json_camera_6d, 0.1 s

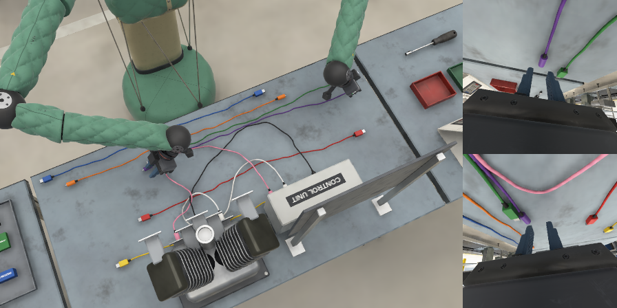R -280 57 1548, -52 51 69, 42 85 -31, 27. L 461 -256 1668, 52 7 85, -41 -86 32, 27. Base. Camera 2401, 1 -35 -94
{"right": {"position": [-0.280, 0.057, 1.548], "rotation": [0.741, -0.129, 0.659, 0.422, 0.853, -0.308], "gripper": 0.027}, "left": {"position": [0.461, -0.256, 1.668], "rotation": [-0.751, 0.513, 0.416, -0.409, -0.856, 0.317], "gripper": 0.027}, "base": [0.000, 0.000, 0.000]}

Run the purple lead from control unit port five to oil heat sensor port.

{"right": {"position": [-0.292, 0.049, 1.554], "rotation": [0.721, -0.165, 0.673, 0.469, 0.832, -0.298], "gripper": 0.024}, "left": {"position": [0.461, -0.256, 1.672], "rotation": [-0.751, 0.513, 0.416, -0.409, -0.856, 0.317], "gripper": 0.027}, "base": [0.000, 0.000, 0.000]}
